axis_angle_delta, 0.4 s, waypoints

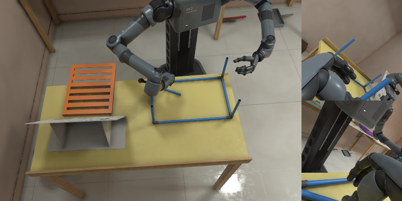R 371 -283 852, -17 17 -97, -52 82 23, 29, tips 17 24 124, 26 70 124, 6 69 124, -13 40 67. L 421 116 903, -24 -97 1, -97 24 -1, 39, tips 17 -19 124, 26 -75 125, 6 -75 125, -13 -40 66. Base. Camera 1136 -540 2051, -50 10 -86, 30 95 -6

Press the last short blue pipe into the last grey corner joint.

right position: 0.3 0.5 -0.4; rotation: -0.38 -0.58 0.72 15.9; gripper: 2.9; thumb: 0.0 0.0 0.0; index: 0.0 0.0 0.0; ring: 0.0 0.0 0.0
left position: 0.0 0.0 0.0; gripper: 4.0; thumb: 0.0 0.0 0.0; index: 0.0 0.0 0.0; middle: 0.0 0.0 0.0; ring: 0.0 0.0 0.0
base: 0.0 0.0 0.0
